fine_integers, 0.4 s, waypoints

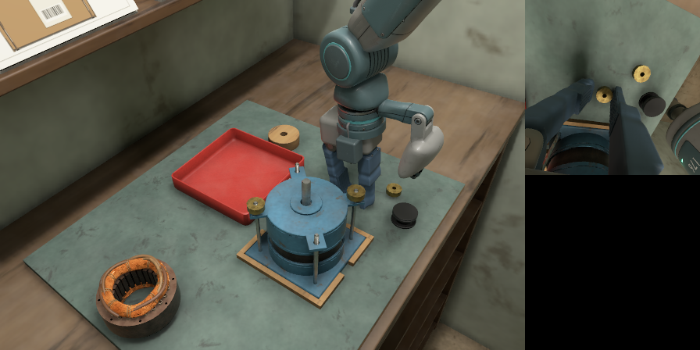R 429 -356 24, -12 5 -99, -91 39 13, 30. Camera 412 180 545, 25 -70 -66, -96 -28 -6
42904,-35610,2423,16927,-25516,-1653,3014

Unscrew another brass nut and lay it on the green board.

42927,-35583,3242,16971,-25428,-1676,3064
